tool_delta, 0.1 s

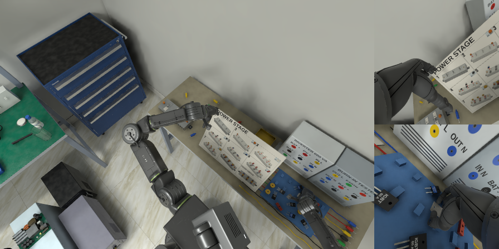R 534 1207 183, 0 100 0, 67 0 74, 11, tips 15 22 91, 15 55 91, 6 37 56, -8 34 51, -18 33 46. L 59 898 502, 0 100 0, -71 0 -71, 81, tips 13 10 103, 18 -89 104, 3 -90 105, -11 -90 102, -24 -88 86. Base. Camera 1211, -6 88 47, 100 7 0

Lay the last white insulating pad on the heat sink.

R500500498500500500489t500504498i500496498m500500499r500500499l500500499 L500500500 B500500500
